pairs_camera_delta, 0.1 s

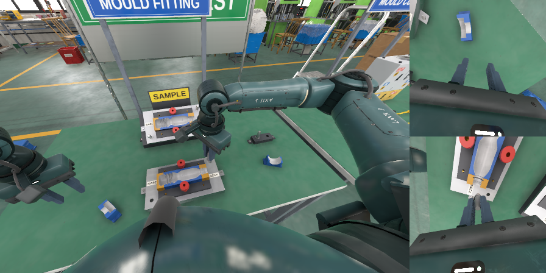R 15 60 448, 0 70 72, -70 -52 50, 13. L -374 158 378, 1 69 72, -80 44 -42, 39. Base. Head -14 46. Camera 497, 0 -70 -72

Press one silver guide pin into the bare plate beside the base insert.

R: position x=-52 y=+22 z=-19 grip=-13 | L: position x=-10 y=+3 z=-4 rotation rx=+0.0 ry=-0.8 rz=-0.4 | base forward=+0 left=+0 turn_left=+0.0
